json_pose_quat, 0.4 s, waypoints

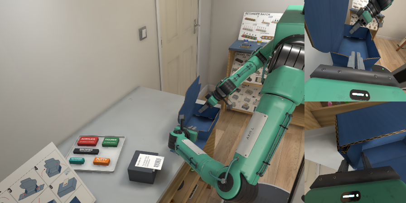R 484 -99 866, 62 16 -77, -11 99 12, 38. L 447 117 884, 2 -94 -34, -100 -2 -2, 5. Base. Camera 63 1026 1649, 49 -71 -52, -85 -53 -7
{"right": {"position": [0.484, -0.099, 0.866], "rotation": [0.333, -0.031, 0.939, 0.076], "gripper": 0.038}, "left": {"position": [0.447, 0.117, 0.884], "rotation": [0.397, 0.580, -0.577, 0.416], "gripper": 0.005}, "base": [0.000, 0.000, 0.000]}

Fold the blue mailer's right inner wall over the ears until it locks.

{"right": {"position": [0.483, -0.107, 0.866]}, "left": {"position": [0.444, 0.112, 0.882], "rotation": [0.397, 0.580, -0.577, 0.415], "gripper": 0.008}}
